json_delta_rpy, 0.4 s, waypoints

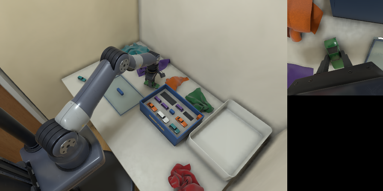R 670 162 822, 0 0 -100, -91 -42 0, 38. Base. Camera 150 -399 1690, 38 47 -80, 78 -63 -1

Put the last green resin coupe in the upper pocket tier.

{"arm": {"position": {"x": -0.2, "y": -2.3, "z": 43.2}, "rotation": {"roll": 0.0, "pitch": 0.1, "yaw": 0.0}, "grip": 0.26}, "base": {"forward": -0.7, "left": -0.5, "turn_left": 0.0}}
